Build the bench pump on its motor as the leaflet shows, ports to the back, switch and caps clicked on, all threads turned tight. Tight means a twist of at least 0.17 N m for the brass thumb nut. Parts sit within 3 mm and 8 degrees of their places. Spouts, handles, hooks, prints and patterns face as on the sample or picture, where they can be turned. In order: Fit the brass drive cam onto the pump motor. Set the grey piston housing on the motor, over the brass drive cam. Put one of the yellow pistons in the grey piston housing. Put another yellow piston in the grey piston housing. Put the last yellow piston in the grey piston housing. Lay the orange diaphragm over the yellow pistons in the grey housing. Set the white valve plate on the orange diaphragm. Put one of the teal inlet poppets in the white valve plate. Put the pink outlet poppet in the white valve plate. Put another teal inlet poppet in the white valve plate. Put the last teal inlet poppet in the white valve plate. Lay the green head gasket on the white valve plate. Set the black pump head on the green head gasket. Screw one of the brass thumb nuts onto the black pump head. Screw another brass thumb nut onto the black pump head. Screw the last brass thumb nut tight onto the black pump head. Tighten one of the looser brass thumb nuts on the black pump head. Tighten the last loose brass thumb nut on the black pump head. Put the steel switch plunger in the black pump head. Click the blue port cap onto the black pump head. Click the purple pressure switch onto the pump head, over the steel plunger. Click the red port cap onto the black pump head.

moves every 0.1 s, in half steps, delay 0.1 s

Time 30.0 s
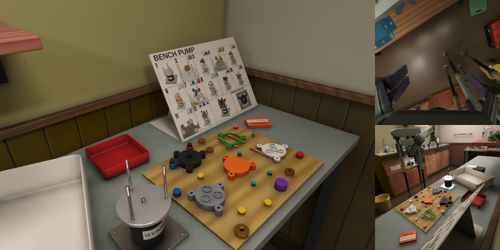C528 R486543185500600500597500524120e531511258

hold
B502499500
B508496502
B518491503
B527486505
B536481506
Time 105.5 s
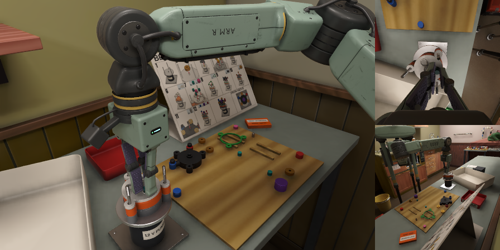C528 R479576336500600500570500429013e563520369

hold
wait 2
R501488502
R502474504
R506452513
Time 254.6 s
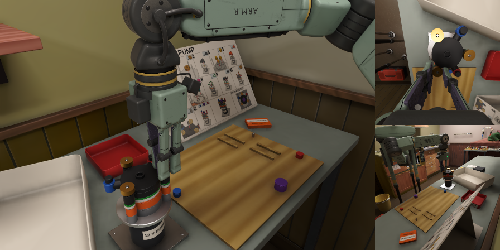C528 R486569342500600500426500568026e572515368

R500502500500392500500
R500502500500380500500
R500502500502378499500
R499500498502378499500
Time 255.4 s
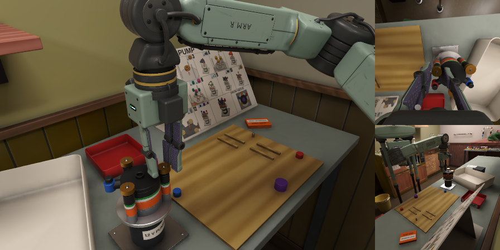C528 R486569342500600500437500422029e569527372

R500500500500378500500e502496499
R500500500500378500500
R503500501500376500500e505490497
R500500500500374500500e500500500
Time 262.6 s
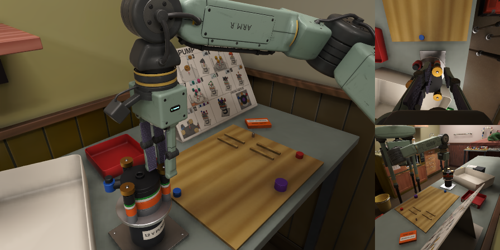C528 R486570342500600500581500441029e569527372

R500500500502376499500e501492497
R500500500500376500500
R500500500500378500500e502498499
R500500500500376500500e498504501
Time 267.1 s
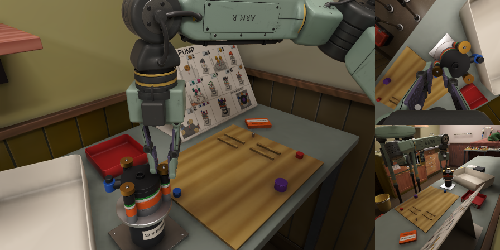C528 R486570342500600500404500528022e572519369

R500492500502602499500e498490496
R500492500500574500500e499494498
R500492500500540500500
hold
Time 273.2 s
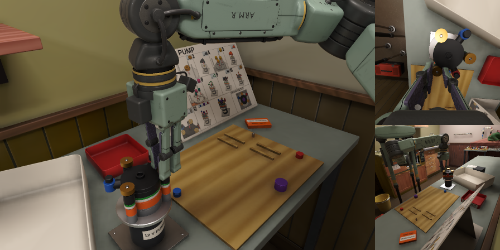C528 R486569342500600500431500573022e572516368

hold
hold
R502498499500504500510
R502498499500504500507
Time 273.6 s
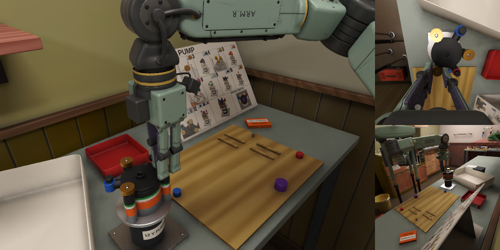C528 R486569342500600500434500575022e572516368

hold
hold
hold
hold
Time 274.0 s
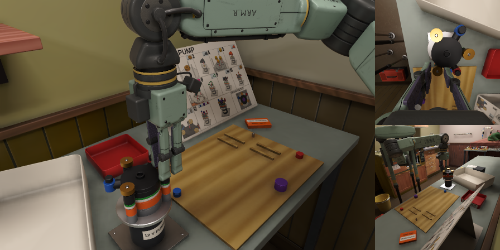C528 R486569342500600500435500576029e572516368

R500498500498488501500
R500496500498472501500
R498492501500446500500
R497488499500424500500e490528512
R499486498500408500500e486536513
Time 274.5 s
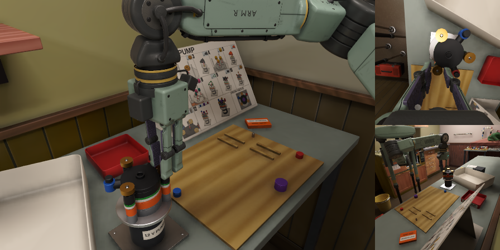C528 R486568342500600500417500556029e571519370

R500488500500402500500
R495492503500398500500
R487498504500396500500e484516503
R483500506500390500500e482506500
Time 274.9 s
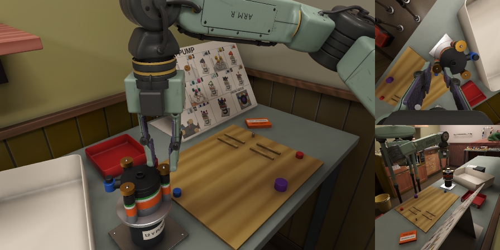C528 R485566342500600500401500490029e568525371

R482500504501388502500e482506500
R482500504501384502500e486498498
R481500507501382502500e484504499
R481500507502382499500e488496497
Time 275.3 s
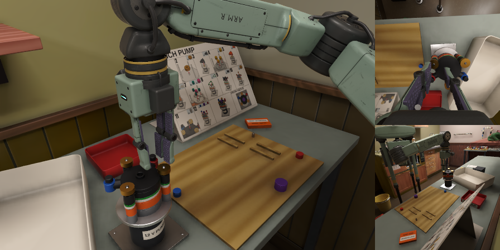C528 R481566344500600500438499422029e565526371

R483500506500382500500e483500497
R483500506500380500500e487494495
R483500506500380500500e488498497
R481500507501384502500e482508500
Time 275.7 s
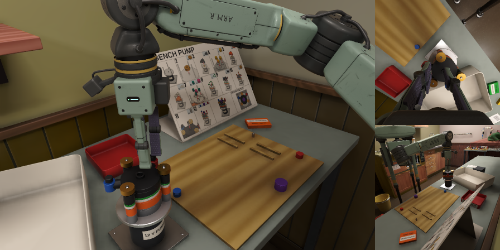C528 R478566345500600500515500401029e561525370

R481500507501382502500e486500498
R483500506500384500500e485500496
R483498506500384500500e483504497
R480500505500382500500e485498496
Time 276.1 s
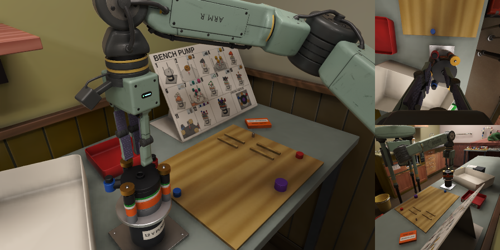C528 R474566346500600500583500444029e558526370

R481502507501380502500e483502497
R483500506501382502500e487496495
R483500506500386500500e487496495
R483498506502390499500e485502496
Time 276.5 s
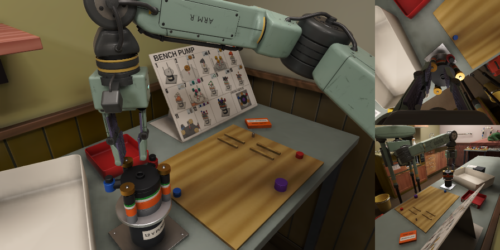C528 R470566348500600500597500524029e555526369

R485502505501394502500e484510499
R490508503500396500500e495500498
R496512502500400500500e500502500
R500514500501404502500
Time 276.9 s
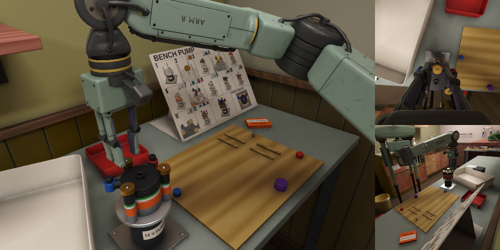C528 R468567348500600500555500583029e553526369

R500516500501410502500
R501512502500434500500
R500506500500458500485
R500502500500478500500
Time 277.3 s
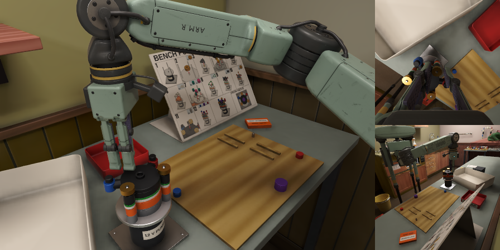C528 R468569348500600500503500600029e553531370

hold
hold
hold
hold
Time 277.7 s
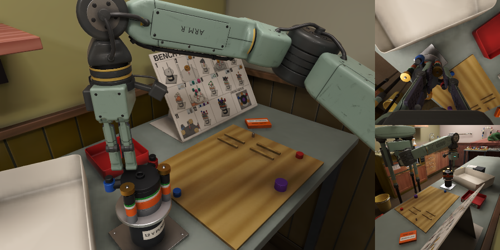C528 R467569348500600499496501600023e553531370

hold
hold
hold
hold
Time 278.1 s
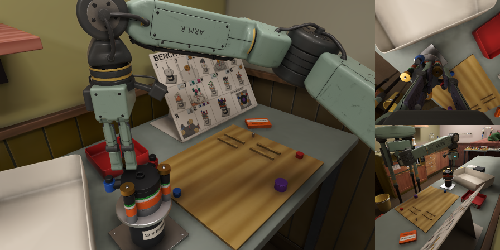C528 R467569348500600499497501600022e553531370

R501500502502526499500
R501500502502554499500
R501498502500586500500
R501498502500608500500
R501498502500622500500
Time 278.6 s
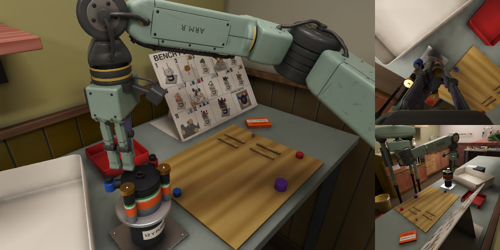C528 R468569348499600500538501592022e554528369

R501496502500626500500
R500496500500626500500
R500496500499626498500
R500496500499624498500
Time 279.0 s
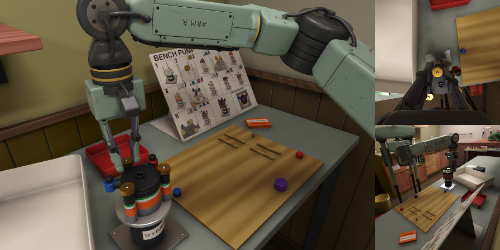C528 R468569348499600500596501529022e555522368

R500496500500624500500e503476492
R500496500500626500500e502484495
R499494498500626500500e498490496
R497494499500626500500e497500499
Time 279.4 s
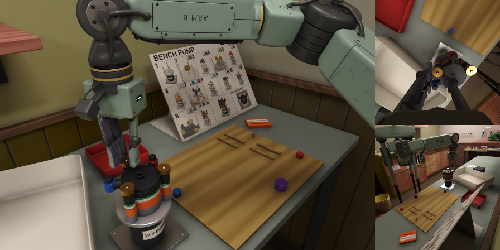C528 R468569348500600500584500445022e556518367

R497494499500624500500
R497494499500622500500e496502500
R496494500500626500500
R496494500500624500500e496504500
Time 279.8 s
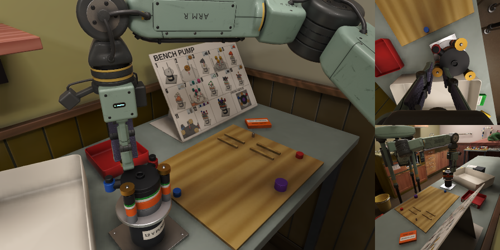C528 R468570348500600500512500401022e556518366

R496494502498626501500e497500499
R496494502498626501500e497510504
R496494502500626500500e498502501
R496494502500626500500e498502501
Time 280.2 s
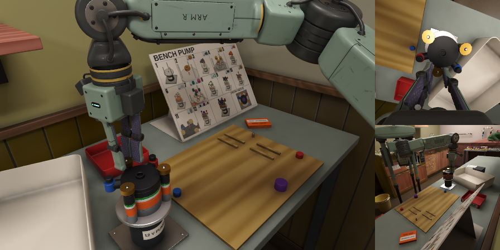C528 R468570348500600500431500427022e555519367

R496494502501626502500e500500500
R497494504501626502500
R497494504501626502500e501496497
R497494504501626502500e499496498
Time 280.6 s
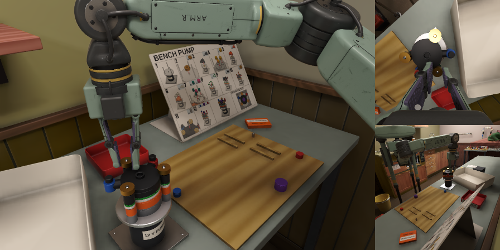C528 R468570348500600500400500507022e556518366

R497494504500620500500
R499494503500600500500
R498494501501574502500
R498494501501548502500
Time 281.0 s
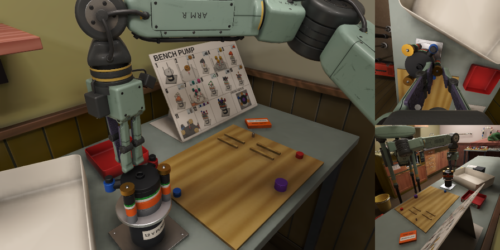C528 R468570348500600499431500572023e556515365

hold
hold
R498494501502504499500
hold
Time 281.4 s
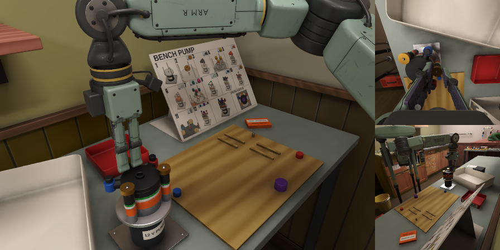C528 R468570348499600499441500581021e557514365

hold
R500494500500478500510
R500496500500450500507
R500500500500416500500
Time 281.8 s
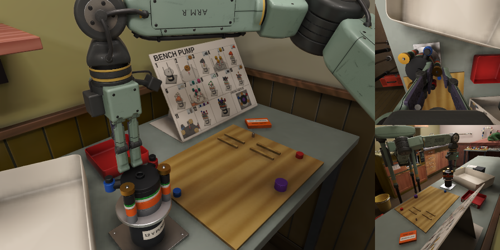C528 R467569348500600500433500575027e556515365

R500506500500390500500
R500504500500376500500e492542515
R500502500500376500500
R500502500500374500500
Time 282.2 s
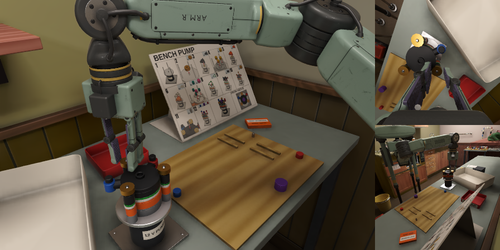C528 R467569348500600499400500507029e555523368

R500502500501374502500
R499502498501372502500
R501500497502374499500
R500500500502374499500e497500499
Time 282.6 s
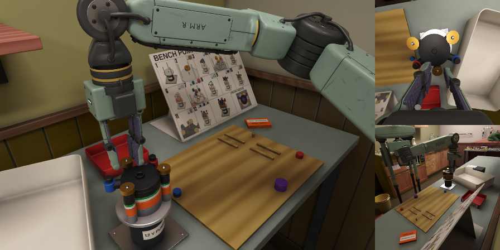C528 R467570348499600500431499427029e553528369

R500500500500372500500
R500498500500376500500e503500501
R502500499500374500500e502496499
R502500499500376500500
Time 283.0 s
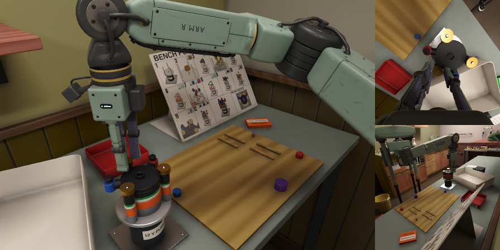C528 R467570348500600500514500401029e553527369

R503500501500376500500e500500500
R500500500500374500500e502496499
R500500500500378500500
R500500500500398500500
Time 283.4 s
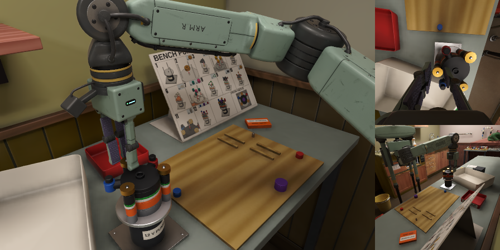C528 R468570348500600500586500448029e553528369

R498500501500426500485e504488498
R498500501500458500500
hold
R500500500
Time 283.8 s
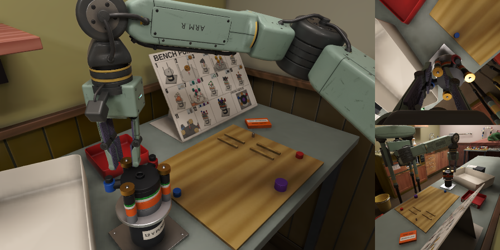C528 R468570348500600500600500491023e554527369

hold
hold
hold
hold
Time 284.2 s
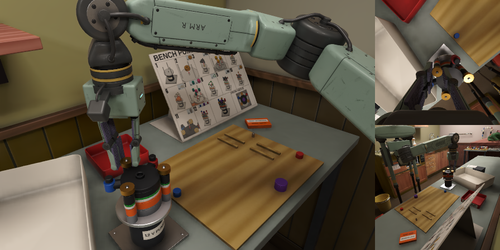C528 R468570348500600500600500491022e554527369

hold
hold
R498500501501522502500
R498498501501548502500
R498498501500582500500
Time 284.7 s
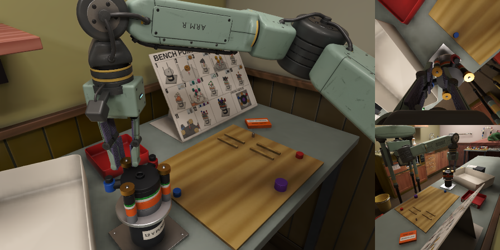C528 R468570348500600500598500478022e554526369

R498496501500606500500e508466489
R498496501500618500500
R499496503500620500500
R499496503500622500500e504480494
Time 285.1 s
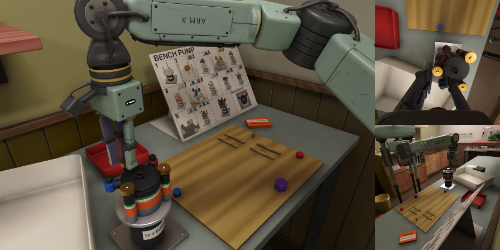C528 R468570348500600499557499418022e555520367

R498496501501620502500e501492497
R498496501501620502500e504494498
R500496500500618500500e498502501
R500496500500620500500
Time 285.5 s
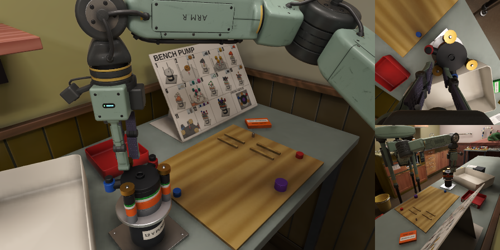C528 R468569348500600499481499402022e556519367

R499496503500620500500e499498498
R499496503500620500500e499498498
R498498501500620500500e497500499
R498498501500622500500e498502501
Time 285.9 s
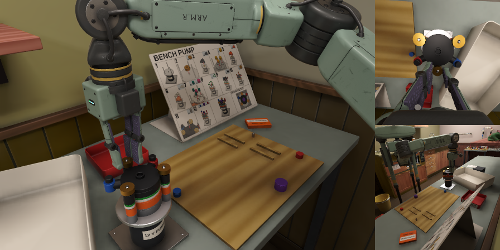C528 R468569348500600499416499446023e556519367

R499498503500620500500
R498498501500618500500e499498498
R499498498500620500500e497500499
R499498498500622500500
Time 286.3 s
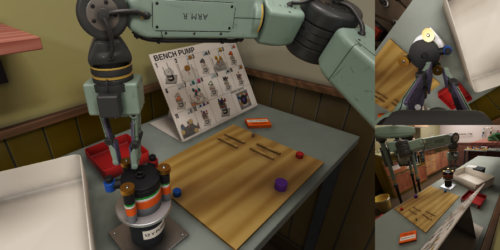C528 R468569348500600500403500522022e556519367

R499498503500616500500
R498498501500596500500
R496498500500572500500e499494498
R496498500500544500500
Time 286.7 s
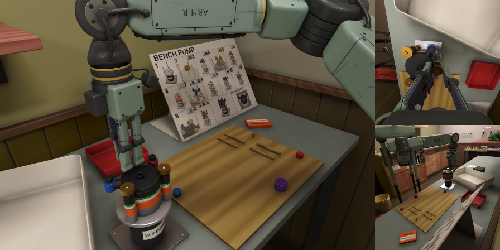C528 R468569348500600500437500577022e556515365

R498498501
hold
hold
R500498500501502502510
R500498500501502502507
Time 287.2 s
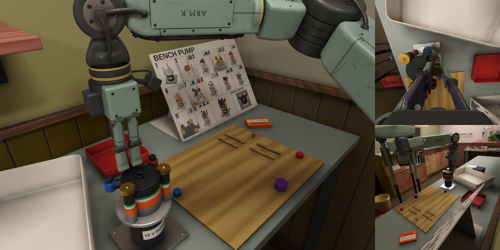C528 R468569348500600500442500581021e556515365

hold
R500500500500502500500
hold
hold
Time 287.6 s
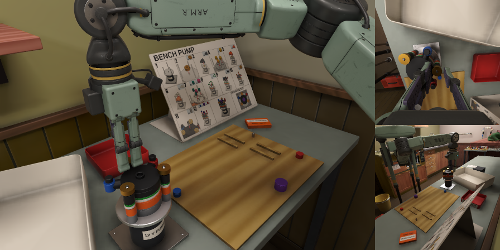C528 R467569348500600500443500582029e556515365

R500500500500486500500
R500496500500470500500
R500492500500442500500
R500488500500418500500
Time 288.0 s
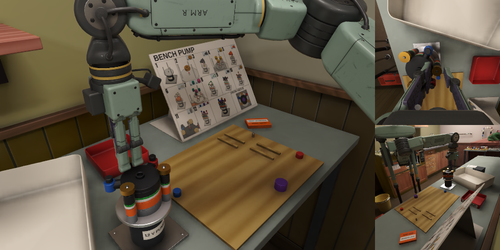C528 R467568348500600500432500573029e556516366

R500488500500402500500e491528509
R499488498500396500500e488528508
R501494493500392500500e488530508
R503496488500390500500
